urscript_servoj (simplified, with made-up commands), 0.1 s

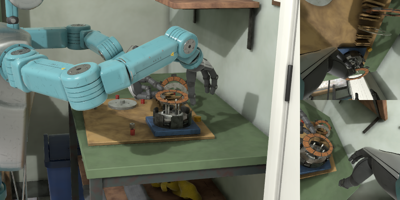R joints 116 80 -82 91 104 -62 -17, 585 -437 157, 15 7 -99, 88 44 17, 70, tips 15 4 124, 21 89 125, 4 89 125. L joints 108 -3 -90 89 58 -49 -131, 549 -243 121, 53 -85 -4, 9 1 100, 0, tips 15 -39 124, 17 -52 126, 7 -45 63. Torso joints 138. Base. Camera -154 -1614 561, 42 86 -29, 90 -44 1
right: servoj([2.0261, 1.4038, -1.4228, 1.5891, 1.8204, -1.0804, -0.2918])
right: rq_move(69)
right: set_thumb([0.015, 0.004, 0.124])
right: set_index([0.021, 0.089, 0.125])
right: set_middle([0.004, 0.089, 0.125])
left: servoj([1.8782, -0.0593, -1.5674, 1.5537, 1.0175, -0.8475, -2.2791])
left: rq_move(255)
left: set_thumb([0.015, -0.039, 0.124])
left: set_index([0.017, -0.052, 0.126])
left: set_middle([0.007, -0.045, 0.063])
set_torso([0.138])
set_base([0.000, 0.000, 0.0000])

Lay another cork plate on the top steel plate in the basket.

right: rq_move(68)
left: servoj([1.8445, -0.0718, -1.5679, 1.5453, 0.9836, -0.8595, -2.2007])
left: set_thumb([0.018, -0.050, 0.120])
left: set_index([0.019, -0.040, 0.121])
set_base([0.000, 0.000, -0.0001])
